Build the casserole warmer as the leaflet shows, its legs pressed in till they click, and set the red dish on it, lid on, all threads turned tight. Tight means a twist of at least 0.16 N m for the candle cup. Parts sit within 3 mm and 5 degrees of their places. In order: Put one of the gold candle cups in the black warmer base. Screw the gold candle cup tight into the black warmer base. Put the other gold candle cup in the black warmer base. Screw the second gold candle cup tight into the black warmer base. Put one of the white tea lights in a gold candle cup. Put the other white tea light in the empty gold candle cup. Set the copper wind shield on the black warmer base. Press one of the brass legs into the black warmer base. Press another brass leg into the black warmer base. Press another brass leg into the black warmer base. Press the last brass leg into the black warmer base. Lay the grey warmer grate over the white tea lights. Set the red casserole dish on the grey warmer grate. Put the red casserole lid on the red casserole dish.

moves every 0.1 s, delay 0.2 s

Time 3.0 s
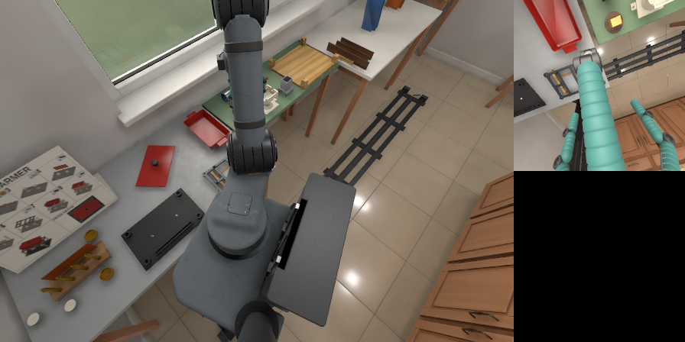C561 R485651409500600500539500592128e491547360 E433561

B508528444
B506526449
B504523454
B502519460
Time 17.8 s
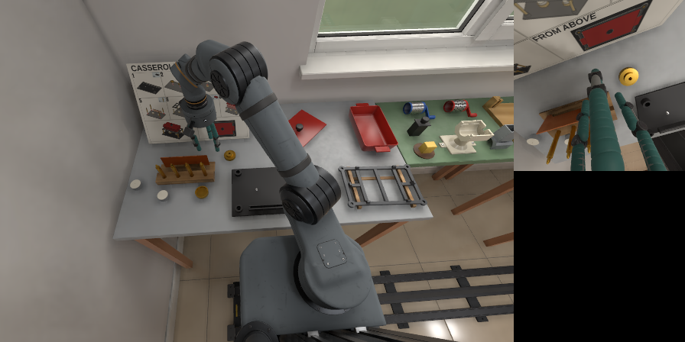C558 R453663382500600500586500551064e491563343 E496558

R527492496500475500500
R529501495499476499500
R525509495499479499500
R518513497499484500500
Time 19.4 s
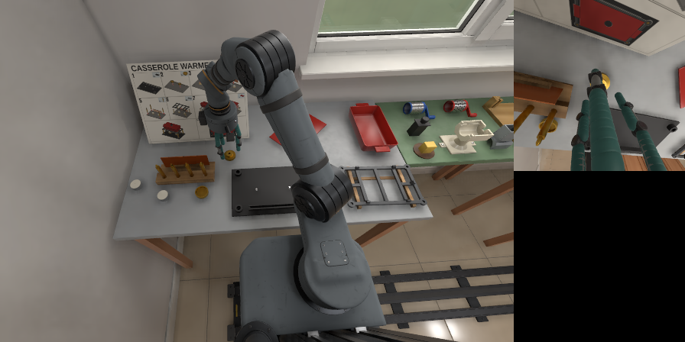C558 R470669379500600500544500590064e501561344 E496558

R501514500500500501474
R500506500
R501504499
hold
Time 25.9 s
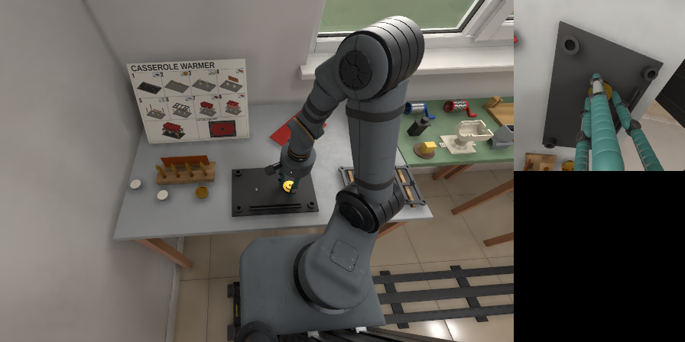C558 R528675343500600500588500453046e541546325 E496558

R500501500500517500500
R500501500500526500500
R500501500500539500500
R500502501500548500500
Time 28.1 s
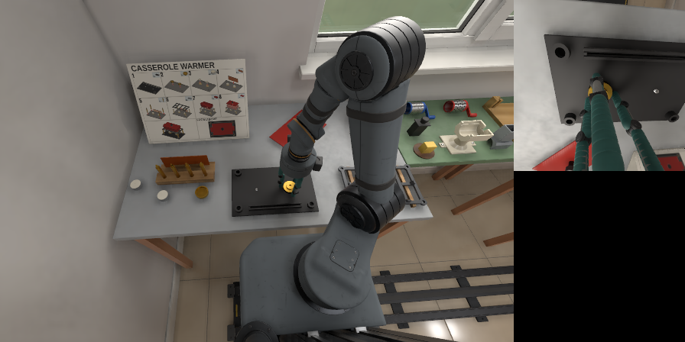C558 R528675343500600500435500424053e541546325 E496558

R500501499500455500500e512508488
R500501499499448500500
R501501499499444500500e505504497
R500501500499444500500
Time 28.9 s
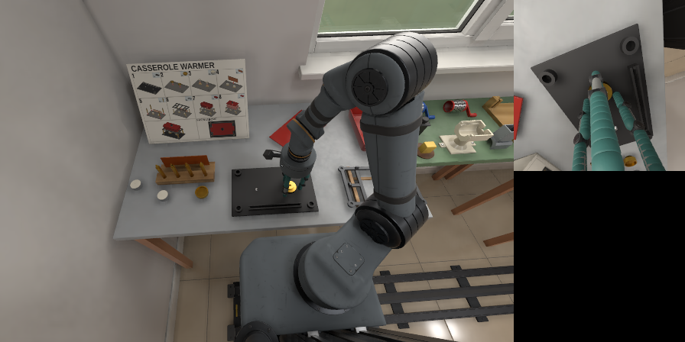C558 R528675343500600500553500415056e545549321 E496558

R500501501500444500500
R500501501500445500500
R499501500500445500500
R500501500500444500500
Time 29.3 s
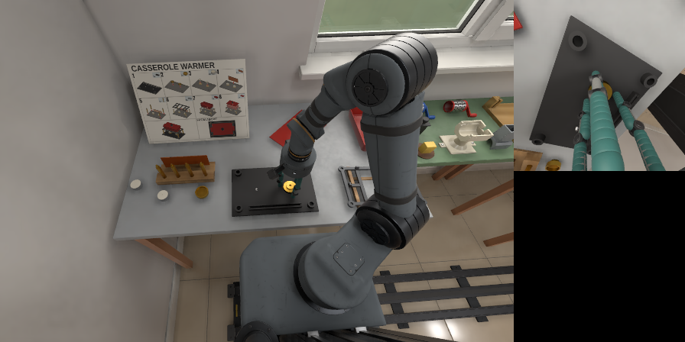C558 R528675343500600500599500484056e546549320 E496558

R500501500499498500500
hold
R500500500500500500500
hold
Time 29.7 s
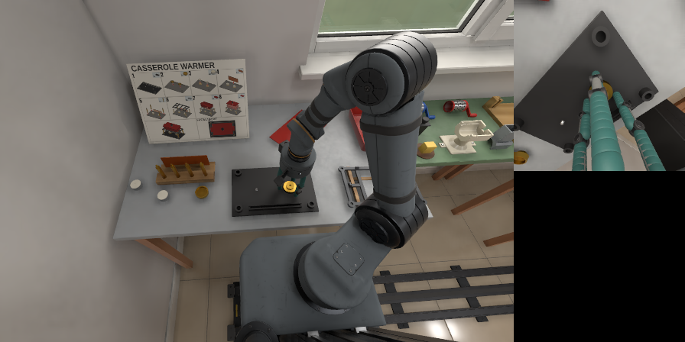C558 R528675343500600500600500508056e545549321 E496558

hold
R500498500500496500482
R500495500500491500500
R500493500500486500500
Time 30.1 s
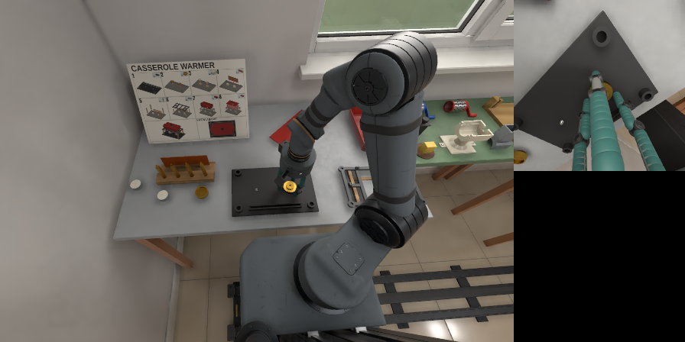C558 R528675343500600500600500509056e546549320 E496558

R500492500500484500500
R500493500500487500500
R500495500500491500500
R500497500500495500500
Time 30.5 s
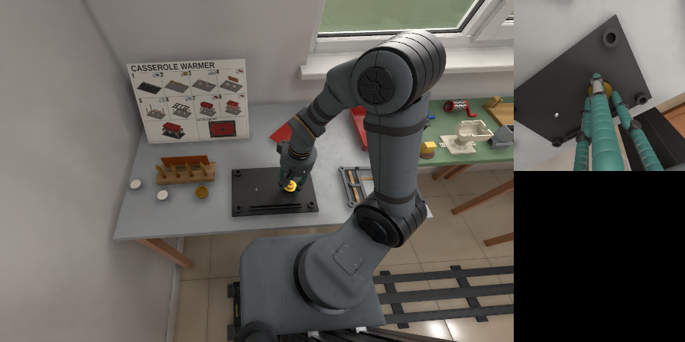C558 R528672342500600500596500529046e547547318 E496558

hold
R500500500
hold
hold
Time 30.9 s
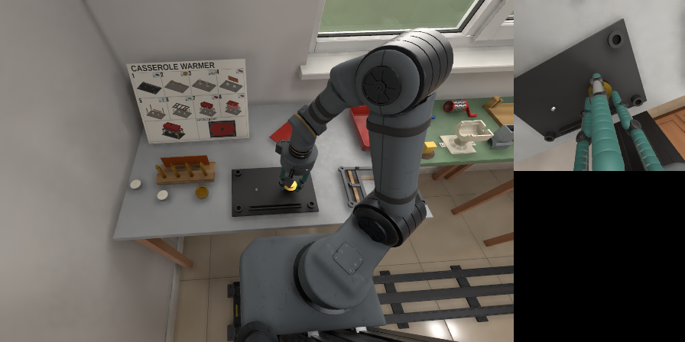C558 R528671343500600500594500535046e547547318 E496558

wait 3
R500501500
R500502500
R500502500
hold
R500501500
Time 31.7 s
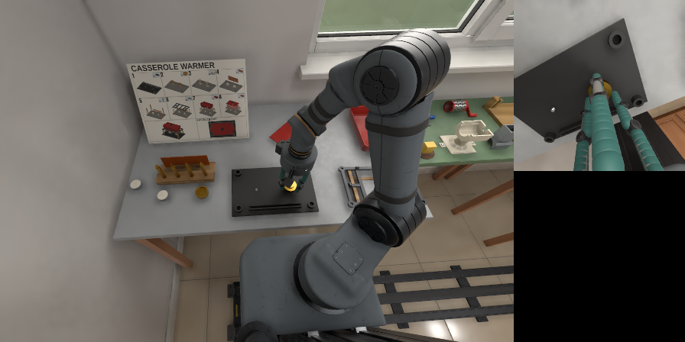C558 R528672343500600500594500535046e547547318 E496558

R500502500
hold
R500501500
R500501500
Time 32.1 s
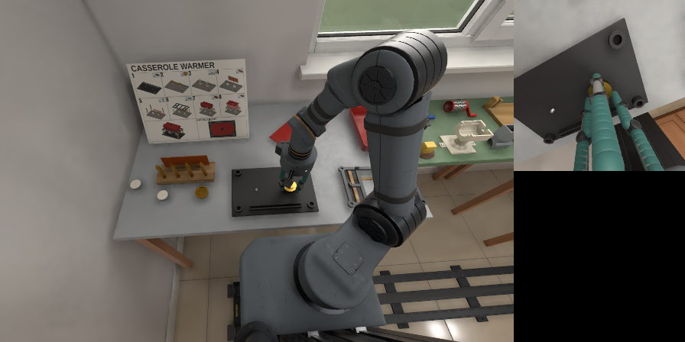C558 R528672343500600500594500535046e547547319 E496558

R500501500
R500501500
R500502499
hold
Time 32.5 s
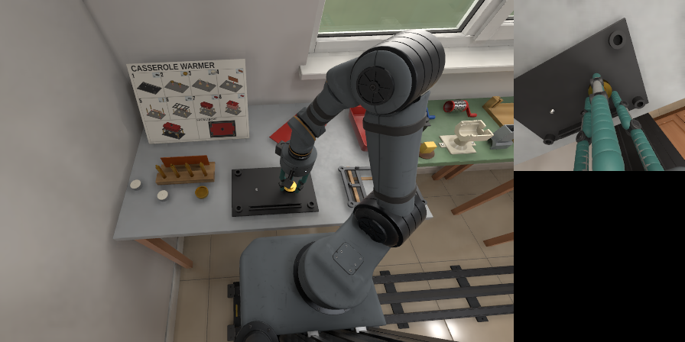C558 R528673343500600500594500535046e546548319 E496558

R500501500
hold
hold
hold
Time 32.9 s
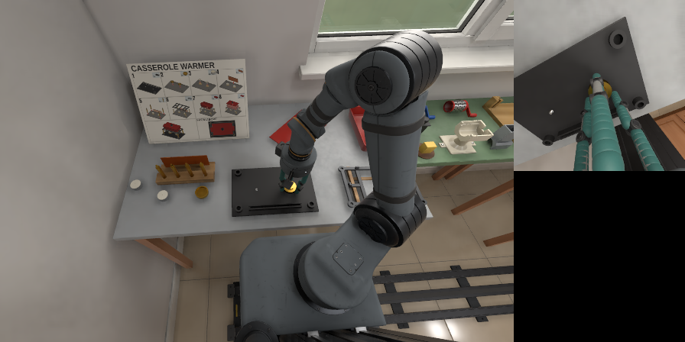C558 R528674343500600500594500535046e546548320 E496558

R500501500
R500502500500500500510
R500501500500500500508
hold
hold
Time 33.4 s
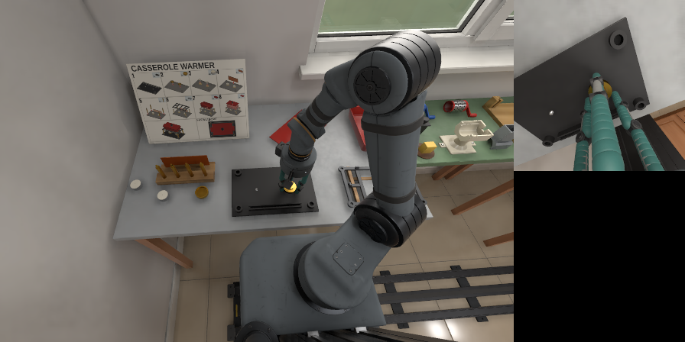C558 R528674343500600500594500535053e546548320 E496558

hold
R500496500
R500493500
R500492500
R500494500
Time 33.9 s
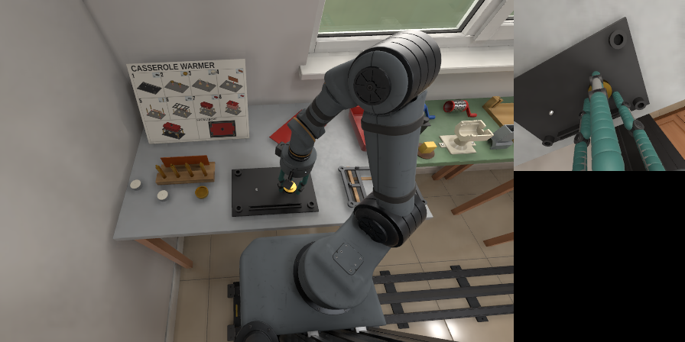C558 R528673342500600500594500535054e547547319 E496558

R500497500
R500499500
hold
R500500500500500500483
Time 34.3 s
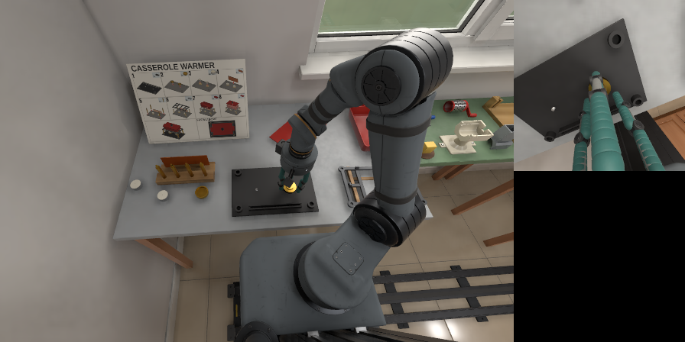C558 R528671343500600500594500535054e547547318 E496558

hold
hold
hold
hold
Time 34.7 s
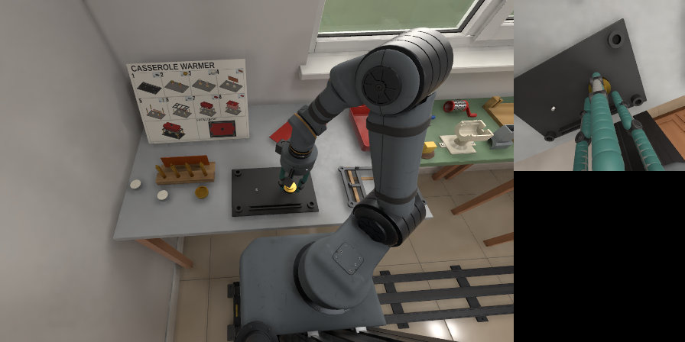C558 R528671343500600500594500535045e547547318 E496558

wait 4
R500501501
R500502501
R500502500
R500502500
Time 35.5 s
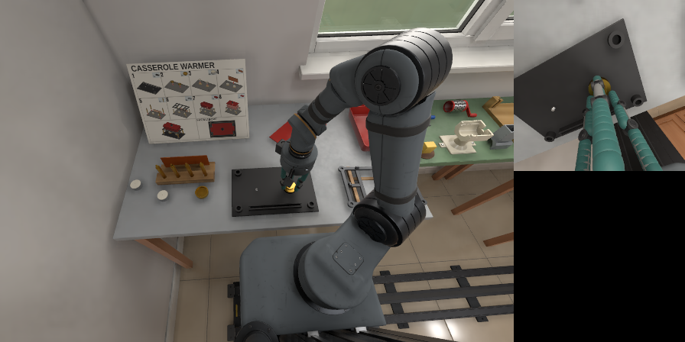C558 R528671343500600500594500535037e547547318 E496558

R500502500
R500502500
R500502500
hold
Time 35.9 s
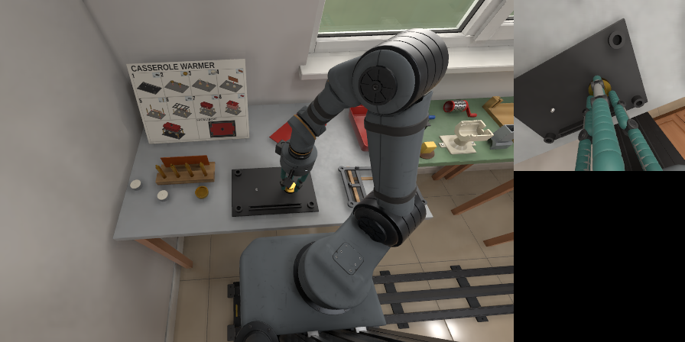C558 R528672343500600500594500535037e547547319 E496558

R500500500
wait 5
R500500500500500500482
hold
hold
hold
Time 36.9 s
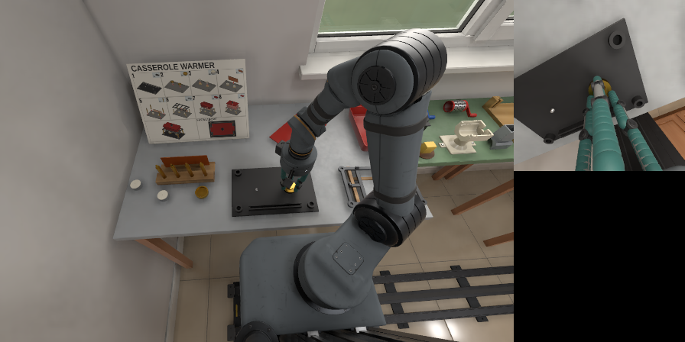C558 R528672343500600500594500535029e547547319 E496558

hold
hold
hold
R500500500500500500504
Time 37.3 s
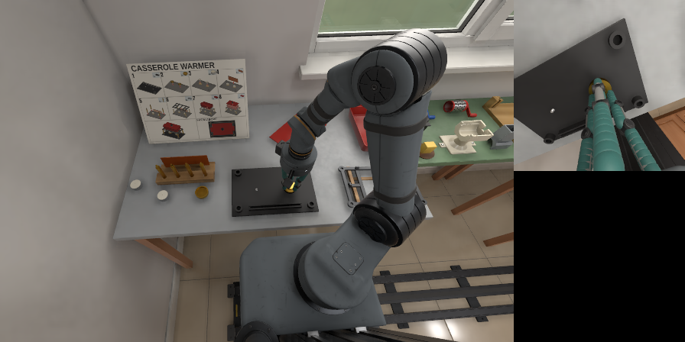C558 R528672343500600500594500535026e547547319 E496558

hold
hold
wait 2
R500492500
R499483500
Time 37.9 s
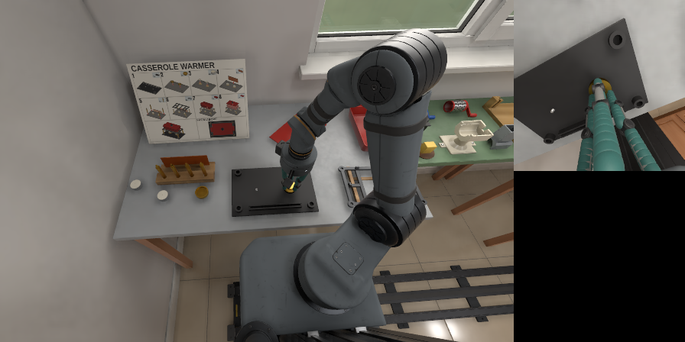C558 R528672343500600500594500535026e547547319 E496558

R494473499501497500500
R488469498502493500500
R480477496503488499500
R474489495504484499500
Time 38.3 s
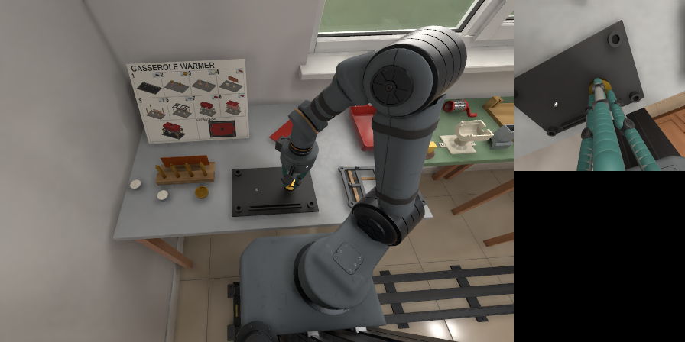C558 R527665342500600501593500536026e550544314 E496558

R470496495505482499500
R470497495505481499500
R470497494505481499500
R471497494505482499500
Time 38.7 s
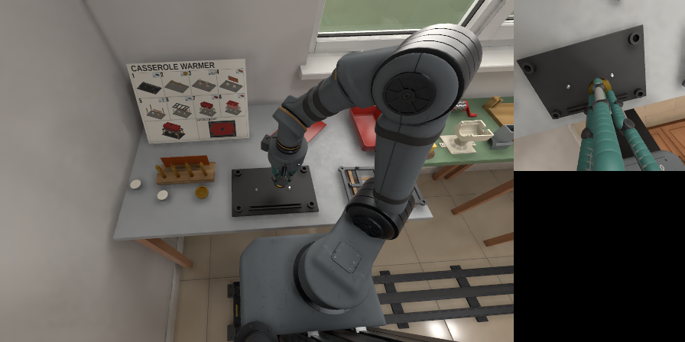C558 R515658340500600509581495559026e546542309 E496558

R471497495505483498500
R470497495505483498500
R470497495505482498500
R471497495505482497500
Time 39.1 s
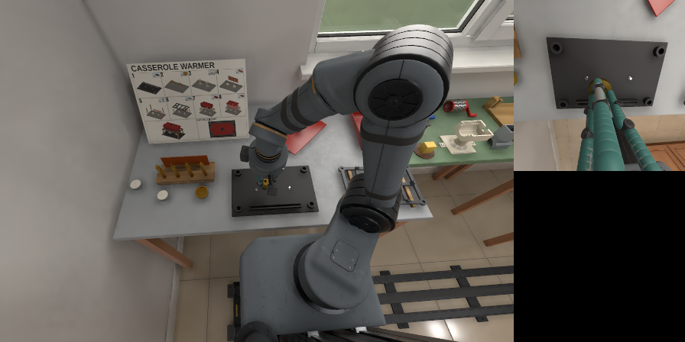C558 R503657338500599515564488576026e540542308 E496558

R471496495505482497500
R471497494505482497500
R471497494505483496500
R471497495506483495500
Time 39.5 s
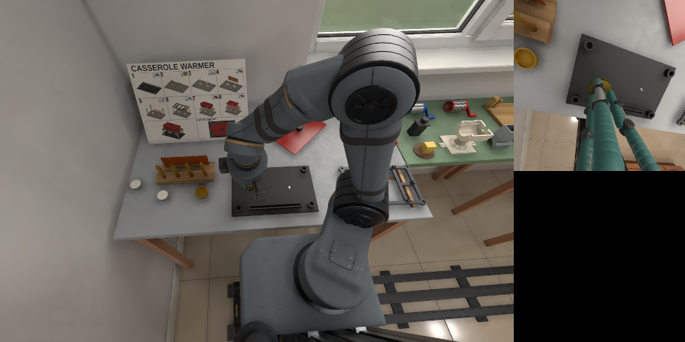C558 R489656336499597524537479591026e530543307 E496558

R470497495506483495500
R470497494506483495500
R471496495505483495500
R471497495505483495500
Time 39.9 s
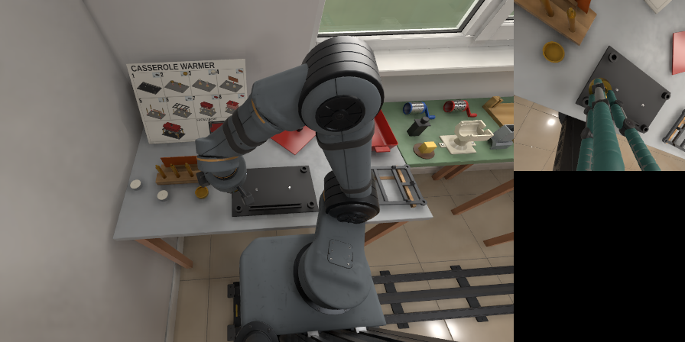C558 R477655333499595531513470594026e521544306 E496558

R471497495506483494500
R471497494506483494500
R470497494506483494500
R472497495506484493500
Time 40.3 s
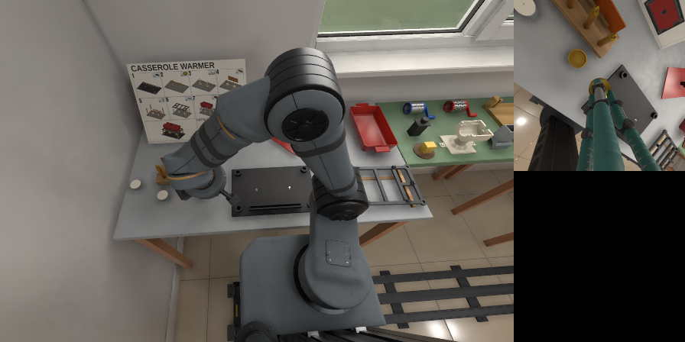C558 R464653331498593538485462591026e510547304 E496558

R474498495508485493500
R476500495510486494500
R480502495511487494500
R484504495513488493500
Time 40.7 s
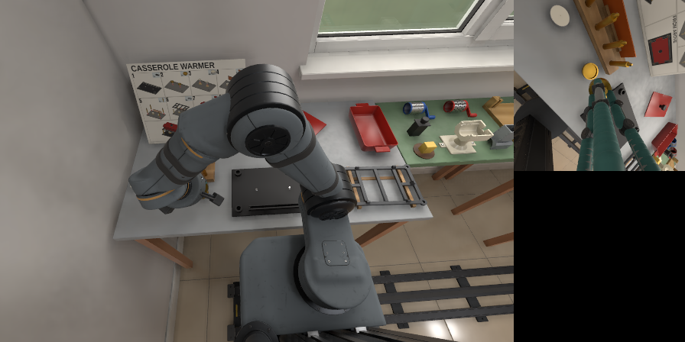C558 R452652329498589546460457581026e499550300 E496558

R486505495514489493500
R487505494515490494500e478519477
R490506495515491494500
R492507495516492493500
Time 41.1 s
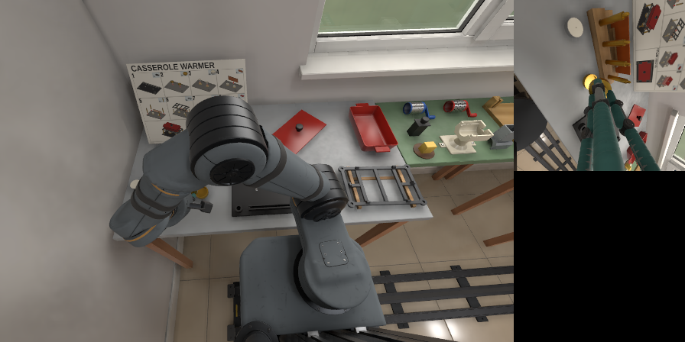C558 R444654327497579562441449563026e487555292 E496558

R492507495516493493500
R492507495517494493500
R494508495517494493500
R495508495516495493500
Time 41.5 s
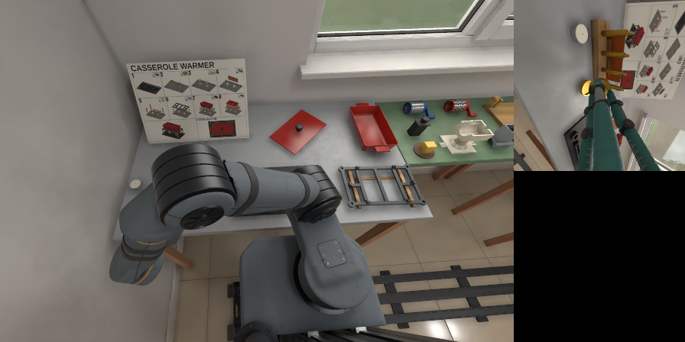C558 R439657324496560580428443539026e474568279 E496558

R494508495516496493500
R494508495517496492500
R494510495517496492500
R495513495516497493500
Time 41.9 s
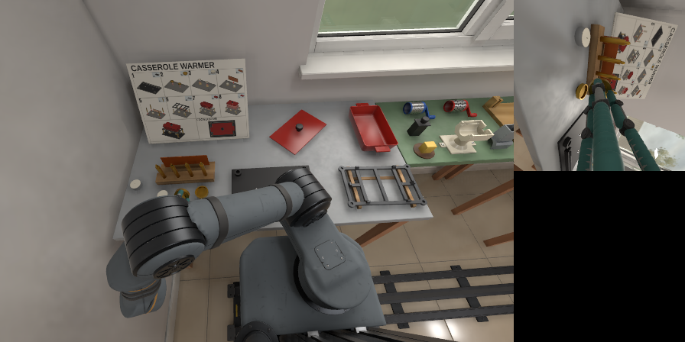C558 R437660322495541591420444522026e465578269 E496558

R497518496513498494500
R498521498509498496500
R499518500505499499500
R500513500502500500500
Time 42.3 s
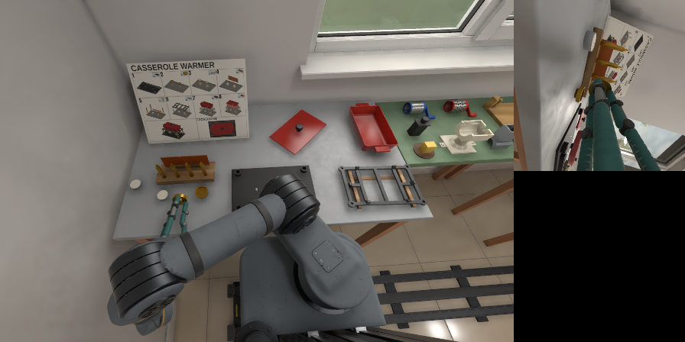C558 R435667320495517598413450504026e454601258 E496558

R500506500
R500502500
hold
hold
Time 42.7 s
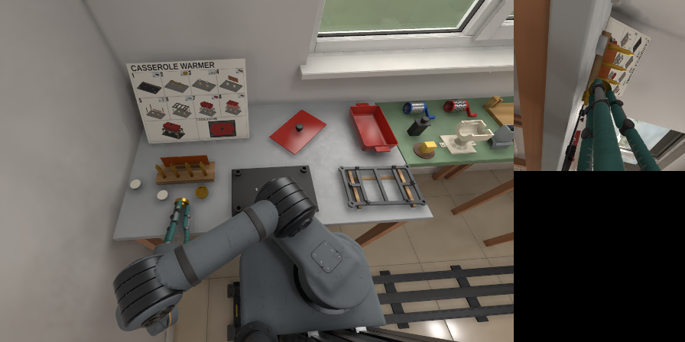C558 R435672320495514599413450502026e453606257 E496558

hold
R500501500
R500502500
R500502500
R500502500
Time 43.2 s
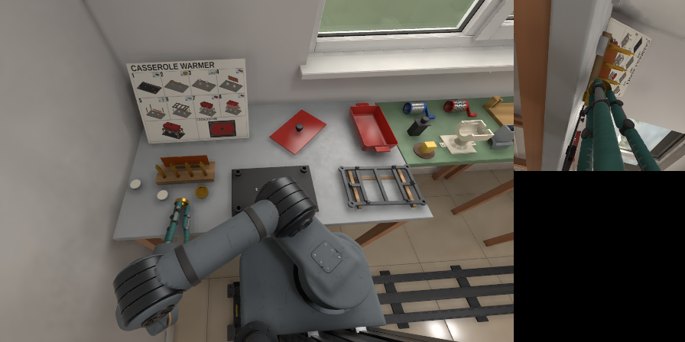C558 R435673320495514599413450503026e453606257 E496558

R500502500
hold
R500501500
R500501500
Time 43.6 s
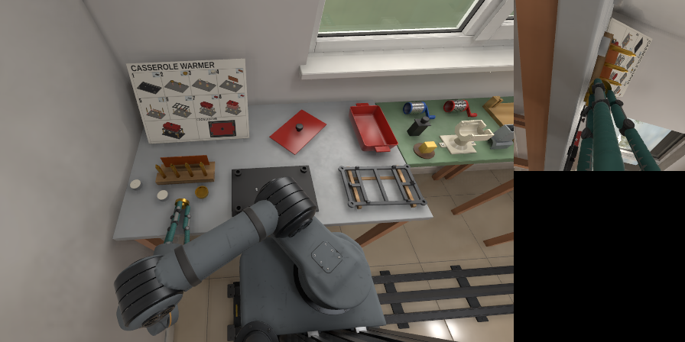C558 R435673320495514599413450503026e453607257 E496558

R500501500
R500501500
R500501500
R500501500
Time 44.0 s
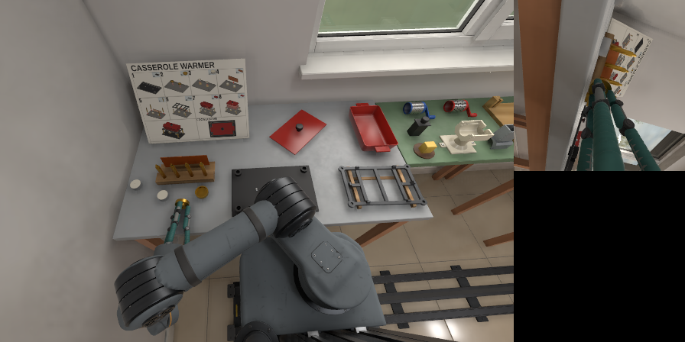C558 R434674320495514599413450503026e453607257 E496558

R500500500
hold
hold
hold
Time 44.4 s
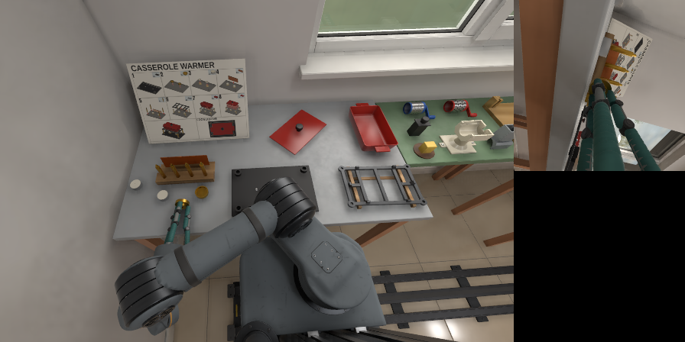C558 R434674320495514599413450502026e452608257 E496558

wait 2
R500500500500500500510
R500500500500500500509
R500500498
R501499489
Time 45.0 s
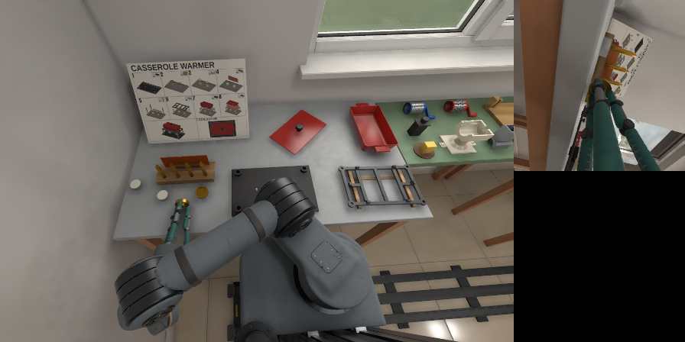C558 R434674320495514599413450502027e452607257 E496558

R502499479
R501499470
R502499466
R502498469
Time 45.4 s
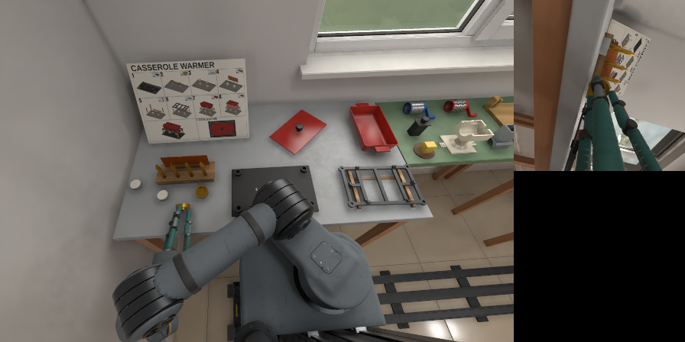C558 R435674312494514599413450502035e453607250 E496558

R501498476
R501499488
hold
hold
